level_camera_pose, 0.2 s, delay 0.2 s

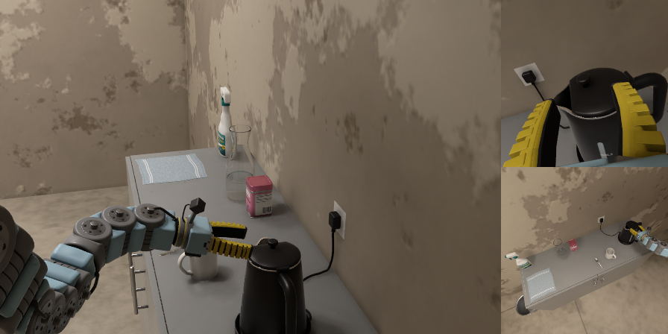R -8 684 1138, 95 26 17, 17 0 -99, 64. Base. Camera 929, 0 40 91, 100 0 0
R498671534595526517517500401064 B500500500

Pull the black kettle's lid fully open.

R513672537597519516516500401048
